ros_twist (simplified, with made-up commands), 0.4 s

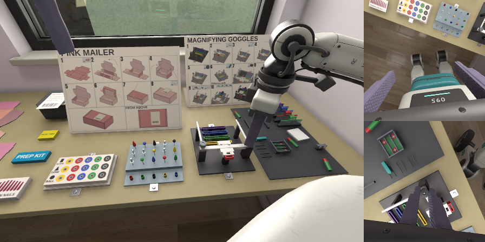R 296 -384 79, -1 0 -100, -42 91 0, 18. L 304 27 386, 0 0 -100, 0 -100 0, 128. Base. Head -33 40. Camera 141 -47 412, 64 -42 -64, -55 -84 0

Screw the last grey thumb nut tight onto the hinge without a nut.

right_twist: {linear: {x: 0.000, y: 0.000, z: 0.000}, angular: {x: 0.00, y: 0.00, z: 0.13}}
right_gripper: {position: 0.000}
left_twist: {linear: {x: 0.000, y: 0.000, z: 0.000}, angular: {x: 0.00, y: 0.00, z: 0.00}}
left_gripper: {position: 0.128}
cmd_vel: {linear: {x: 0.000, y: 0.000}, angular: {z: 0.000}}
head: {pan: 0.00, tilt: 0.00}
